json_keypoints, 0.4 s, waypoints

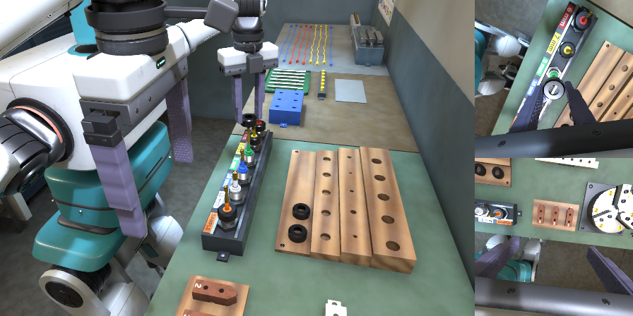R 307 -256 328, 0 0 -100, 0 -100 0, 128. L 314 181 201, 0 0 -100, 80 60 0, 42. Base. Camera 479 -535 581, -22 79 -57, 97 25 -2
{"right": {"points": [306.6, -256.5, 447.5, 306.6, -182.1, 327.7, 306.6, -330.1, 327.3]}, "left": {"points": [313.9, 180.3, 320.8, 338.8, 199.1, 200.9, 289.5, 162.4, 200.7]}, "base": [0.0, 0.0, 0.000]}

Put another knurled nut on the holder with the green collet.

{"right": {"points": [306.5, -256.4, 447.6, 306.6, -182.1, 327.8, 306.5, -330.1, 327.4]}, "left": {"points": [313.4, 180.8, 281.1, 328.8, 202.8, 161.2, 299.9, 158.8, 161.0]}}
